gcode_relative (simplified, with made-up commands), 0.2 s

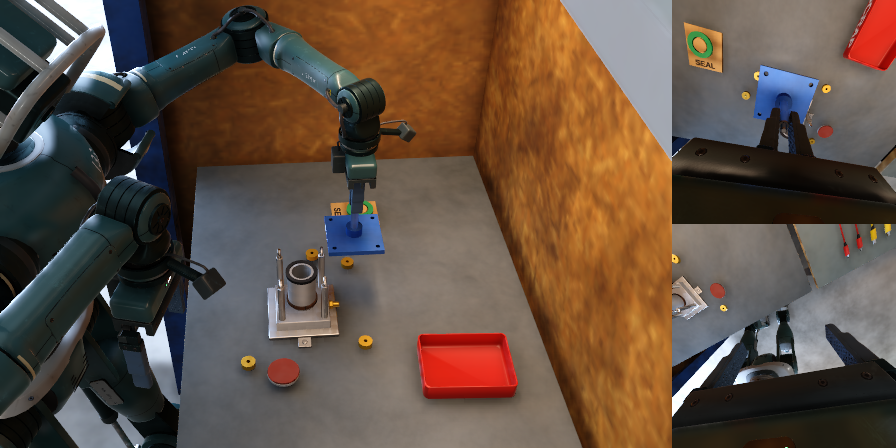R 299 -186 366, 0 0 -100, 0 -100 0, 110. L 474 283 232, -1 -1 -100, 27 -96 0, 13. Base. Camera 610 -768 1105, -12 74 -66, 98 17 2

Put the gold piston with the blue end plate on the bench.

T2 G91 G1 X30.4 Y25.1 Z-26.9 A0.3 B0.3 C0.0 S0.0
